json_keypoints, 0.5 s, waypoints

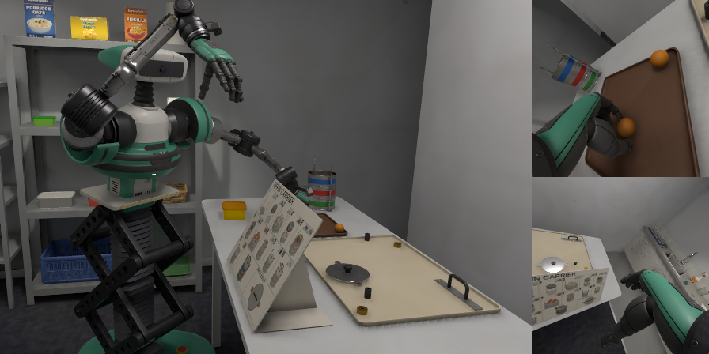R 495 -136 1275, 0 0 -100, 100 0 0, 96, tips 15 -12 123, 21 106 124, 4 106 125, -13 107 122, -28 104 102. L 388 458 786, -18 2 -98, -13 -99 0, 27, tips 15 -18 125, 15 -76 125, 6 -43 74, -10 -40 66, -21 -39 60. Base. Camera 1206 -971 1312, -55 81 -21, 82 57 3
{"right": {"points": [494.8, -136.4, 1394.6, 436.7, -136.3, 1274.7, 552.7, -136.5, 1274.6], "thumb": [15.0, -12.0, 123.1], "index": [21.1, 105.6, 124.2], "middle": [4.0, 106.3, 125.3], "ring": [-12.5, 106.7, 121.6], "little": [-28.1, 104.4, 102.2]}, "left": {"points": [409.1, 456.0, 903.9, 384.8, 435.3, 785.9, 390.7, 481.6, 785.8], "thumb": [15.0, -18.0, 124.8], "index": [15.1, -75.7, 125.4], "middle": [6.4, -43.5, 74.4], "ring": [-10.0, -40.0, 66.2], "little": [-21.1, -39.1, 59.7]}, "base": [0.0, 0.0, 0.000]}

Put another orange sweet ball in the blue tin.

{"right": {"points": [494.5, -136.4, 1394.8, 436.5, -136.3, 1274.8, 552.5, -136.5, 1274.8]}, "left": {"points": [408.1, 455.6, 899.9, 385.4, 446.1, 781.8, 388.5, 470.2, 781.8], "thumb": [15.1, -24.4, 123.9], "index": [15.1, -68.2, 124.6], "middle": [6.2, -43.5, 73.7], "ring": [-10.0, -40.0, 65.9], "little": [-20.9, -39.1, 59.7]}}
